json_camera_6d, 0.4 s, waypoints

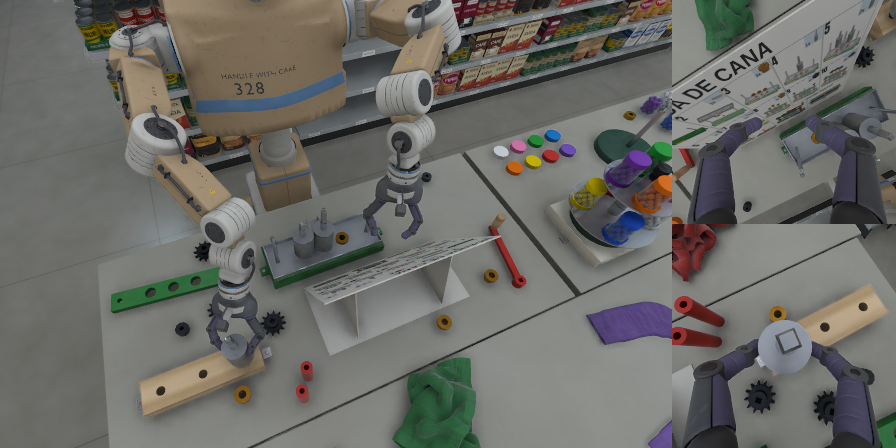R -218 268 779, -9 90 43, -99 -12 4, 48, tips 0 -32 146, 0 33 146. L 120 18 788, -6 74 67, -100 -9 2, 51, tips 0 34 146, 0 -34 147. Base. Camera 944, 3 -54 -84
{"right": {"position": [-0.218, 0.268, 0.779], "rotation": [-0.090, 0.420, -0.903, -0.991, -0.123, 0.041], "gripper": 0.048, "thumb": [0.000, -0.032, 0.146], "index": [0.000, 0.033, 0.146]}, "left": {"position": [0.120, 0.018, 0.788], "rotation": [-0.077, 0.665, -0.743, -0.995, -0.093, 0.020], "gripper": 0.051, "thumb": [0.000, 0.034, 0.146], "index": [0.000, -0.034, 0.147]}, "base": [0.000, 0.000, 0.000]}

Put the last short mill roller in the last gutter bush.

{"right": {"position": [-0.224, 0.238, 0.759], "rotation": [-0.083, 0.418, -0.905, -0.992, -0.118, 0.036], "gripper": 0.033, "thumb": [0.000, 0.003, 0.132], "index": [0.000, -0.016, 0.122]}, "left": {"position": [0.120, 0.017, 0.789], "rotation": [-0.074, 0.663, -0.745, -0.996, -0.093, 0.017], "gripper": 0.051, "thumb": [0.000, 0.034, 0.146], "index": [0.000, -0.034, 0.146]}, "base": [0.000, 0.000, 0.000]}
